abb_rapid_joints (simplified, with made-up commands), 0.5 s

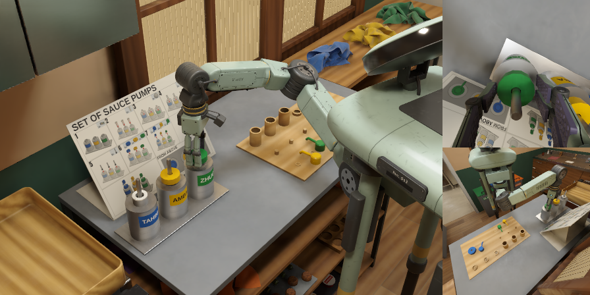R joints 11 107 -70 99 -69 106 -129, 575 313 148, 0 0 -100, -68 74 0, 61. Torso joints 610. Base. Camera -474 836 1042, 69 -40 -60, -51 -86 -3
MoveAbsJ [10.7,106.9,-70.5,99.0,-69.3,105.9,-128.5], v10, fine, tool0;
g_MoveTo 60.7;
Set_torso [609.9];
Set_base [0.0,0.0,0.0];

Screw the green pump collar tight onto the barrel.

MoveAbsJ [10.4,106.4,-70.1,99.0,-70.0,106.5,-155.0], v10, fine, tool0;
Set_base [0.0,-0.1,0.0];
